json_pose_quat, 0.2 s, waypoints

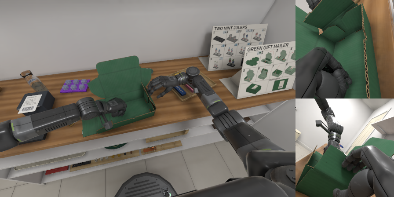R 500 -147 899, -6 69 -72, -7 72 69, 50, tips 15 14 125, 21 79 125, 4 79 125, -12 80 121, -28 82 109. L 473 38 814, 15 -9 -98, -51 85 -16, 0, tips 21 -44 80, 19 -38 120, 6 -44 75, -10 -40 66, -22 -39 60. Base. Head -12 48. Camera 86 -18 1383, 63 -14 -77, -21 -98 1
{"right": {"position": [0.500, -0.147, 0.899], "rotation": [0.016, 0.045, -0.927, -0.372], "gripper": 0.050, "thumb": [0.015, 0.014, 0.125], "index": [0.021, 0.079, 0.125], "middle": [0.004, 0.079, 0.125], "ring": [-0.012, 0.080, 0.121], "little": [-0.028, 0.082, 0.109]}, "left": {"position": [0.473, 0.038, 0.814], "rotation": [0.061, -0.267, 0.959, -0.065], "gripper": 0.000, "thumb": [0.021, -0.044, 0.080], "index": [0.019, -0.038, 0.120], "middle": [0.006, -0.044, 0.075], "ring": [-0.010, -0.040, 0.066], "little": [-0.022, -0.039, 0.060]}, "base": [0.000, 0.000, 0.000], "head": [-0.207, 0.839]}

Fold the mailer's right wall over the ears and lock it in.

{"right": {"position": [0.497, -0.122, 0.896], "rotation": [0.024, 0.070, -0.935, -0.346], "gripper": 0.024, "thumb": [0.016, 0.037, 0.121], "index": [0.021, 0.067, 0.124], "middle": [0.004, 0.073, 0.124], "ring": [-0.012, 0.076, 0.121], "little": [-0.028, 0.079, 0.109]}, "left": {"position": [0.470, 0.044, 0.803], "rotation": [0.060, -0.267, 0.960, -0.057], "thumb": [0.021, -0.044, 0.081], "index": [0.020, -0.034, 0.118], "little": [-0.022, -0.038, 0.059]}}
